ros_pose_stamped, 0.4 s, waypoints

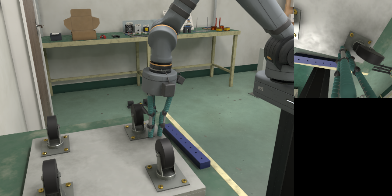R 533 -36 827, 9 -4 -100, 91 -41 10, 19. Base. Camera 754 651 1215, -26 -90 -36, -96 29 -2
pose: {position: {x: 0.5327, y: -0.0356, z: 0.8265}, orientation: {x: 0.840, y: 0.540, z: 0.026, w: 0.041}}
gripper: {position: 0.0195}
base: {forward: 0.0000, left: 0.0000, turn_left: 0.000}

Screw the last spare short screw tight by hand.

pose: {position: {x: 0.5324, y: -0.0416, z: 0.8259}, orientation: {x: 0.641, y: 0.766, z: 0.034, w: 0.030}}
base: {forward: 0.0000, left: -0.0001, turn_left: 0.000}
